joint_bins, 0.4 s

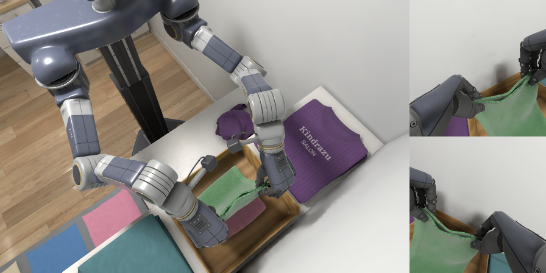R joints 10 89 -39 57 45 -86 32, 686 -73 627, 7 26 -96, 100 2 8, 2, tips 14 34 126, 20 50 125, 5 52 125, -13 47 122, -28 49 109. L joints 10 89 -39 57 44 -86 34, 686 66 627, 8 -26 -96, -100 1 -9, 1, tips 15 -35 126, 22 -51 126, 5 -52 126, -13 -47 122, -27 -49 109. Torso joints 776. Base. Camera 691 -122 1286, -30 21 -93, 58 81 0

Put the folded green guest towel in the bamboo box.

116 131 127 87 127 146 112 0 128 128 128 128 128 128 128 128 128 128 128 128 128 128 128 116 131 128 85 129 146 110 0 128 128 128 128 128 128 128 128 128 128 128 128 128 128 128 128 128 128 128
